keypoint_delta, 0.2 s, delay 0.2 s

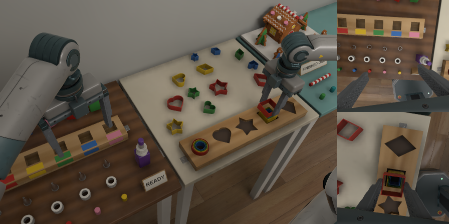R 371 785 671, -1 100 1, 49 1 -87, 54. L -199 612 417, 0 100 0, 76 0 65, 128. Base. Camera 865, 1 78 63, 100 -2 0

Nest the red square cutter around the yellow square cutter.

R506501498503501495499500503 L499501500 B500500500
